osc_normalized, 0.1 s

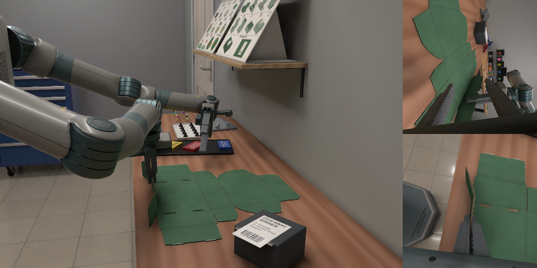R 516 124 839, -4 37 -93, 98 19 4, 3. L 684 294 912, -12 -94 -31, 6 -32 95, 70. Base. Camera 666 -987 1298, 1 96 -27, 100 -1 -1

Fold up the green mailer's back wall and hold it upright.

[0.002, -0.010, 0.030, 0.038, 0.009, 0.000, 1.00, 0.000, 0.000, 0.000, 0.000, 0.000, 0.000, -0.09, 0.000, 0.000, 0.000]
